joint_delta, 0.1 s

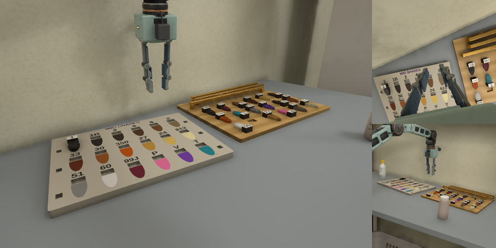R joints 6 56 -6 44 5 73 -2, 728 -97 121, 14 -2 -99, -14 -99 0, 36. Torso joints 351. Base. Camera 153 236 275, 73 -55 -40, -61 -79 -4

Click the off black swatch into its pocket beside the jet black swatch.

R547476504544503477445500 B500500500
